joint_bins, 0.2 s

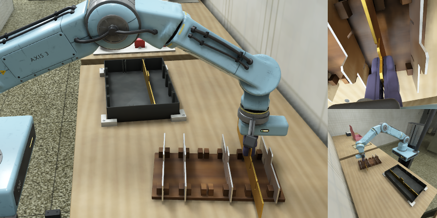R joints 10 59 11 63 -30 69 -99, 718 -56 78, 0 0 -100, 99 -15 0, 2. Torso joints 537. Base. Camera 418 -812 635, 11 86 -49, 99 -13 1

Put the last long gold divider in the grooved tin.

126 117 128 129 126 141 125 0 128 128 128 128
